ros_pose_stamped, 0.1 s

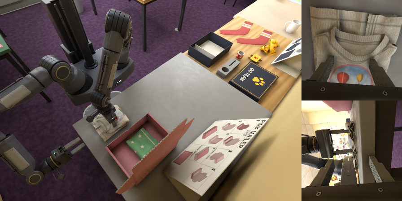R 354 -323 21, 0 100 -3, 0 -3 -100, 69. L 354 -135 23, 0 1 -100, -100 0 0, 70. Base. Camera 789 -251 832, -39 39 -83, 68 73 2
right_pose: {position: {x: 0.3539, y: -0.3234, z: 0.0210}, orientation: {x: -0.719, y: 0.001, z: 0.001, w: 0.695}}
right_gripper: {position: 0.0688}
left_pose: {position: {x: 0.3543, y: -0.1346, z: 0.0228}, orientation: {x: -0.708, y: 0.706, z: 0.002, w: 0.003}}
left_gripper: {position: 0.0697}
base: {forward: 0.0000, left: 0.0000, turn_left: 0.000}

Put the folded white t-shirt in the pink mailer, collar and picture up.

right_pose: {position: {x: 0.3539, y: -0.3235, z: 0.0209}, orientation: {x: -0.719, y: 0.001, z: 0.001, w: 0.695}}
left_pose: {position: {x: 0.3541, y: -0.1644, z: 0.0221}, orientation: {x: -0.708, y: 0.706, z: 0.000, w: 0.002}}
